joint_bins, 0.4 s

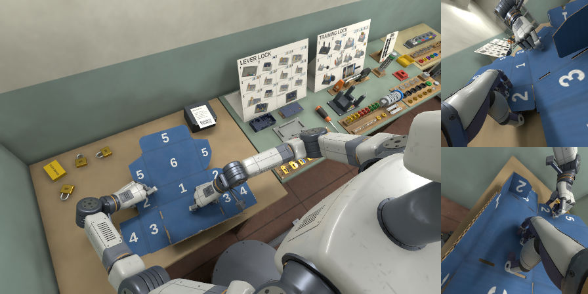R joints 35 22 -79 97 37 -48 4, 388 65 -1, 0 0 -100, 35 94 0, 28, tips 16 17 106, 16 77 107, 6 44 74, -10 40 66, -21 39 59. L joints 37 27 -31 44 101 -84 -115, 553 215 19, 8 -40 -91, 16 91 -39, 29, tips 16 -17 107, 16 -77 108, 6 -44 74, -10 -40 66, -21 -39 60. Torso joints 799. Base. Camera 197 306 934, 32 -43 -84, -67 -73 12

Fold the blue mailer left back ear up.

128 128 128 128 128 128 128 90 128 128 128 127 127 128 128 128 128 128 128 128 128 128 128 105 152 127 199 134 141 167 76 128 128 128 128 128 128 128 128 128 128 128 128 128 128 128 127 128 128 128
